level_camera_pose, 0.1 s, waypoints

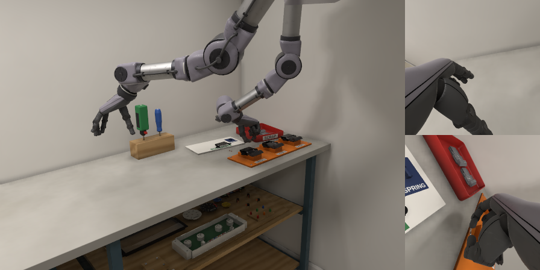R 211 465 1405, 29 94 -20, 74 -9 66, 5, tips 15 31 108, 22 60 110, 5 44 67, -12 41 60, -27 39 54. L -308 302 1080, 0 100 0, 98 0 -19, 96, tips 15 12 123, 26 -105 124, 5 -106 125, -16 -106 122, -40 -102 103. Base. Camera 1298, -1 29 96, 100 3 0
R553616601529594480574491566005t500500500i500500500m500500500r500500500l500500500 L423576520500600500598500481096t500500500i500500500m500500500r500500500l500500500 B500500500

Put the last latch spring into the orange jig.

R540614596534594493541492591000t500502499i500498499r500500499l500499500
